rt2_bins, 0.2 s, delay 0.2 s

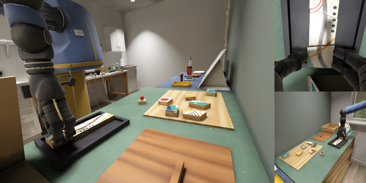R 560 -577 49, 0 0 -100, 98 -20 0, 52, tips 0 -38 176, 15 36 178, -15 36 178. Camera 929 -769 242, -43 87 -25, 90 42 -7

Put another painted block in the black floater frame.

0 128 128 124 128 128 128 192 128 128 128 128 128 128 128 128 128
